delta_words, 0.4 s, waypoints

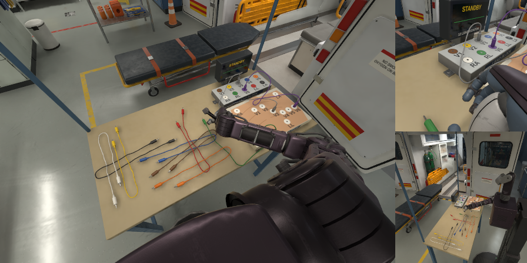R 65 569 443, -46 82 34, 60 1 80, 21, tips 14 16 91, 14 62 92, 6 36 63, -8 34 56, -18 33 50. Base. Head -28 57. Camera 1494, 0 84 54, 100 0 0

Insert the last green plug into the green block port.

R left 24 down 51 away 5 tipaway 1 cw 15 tipleft 1t501499500i500500500m500500500r500500500l500500500 B500500500 E500500
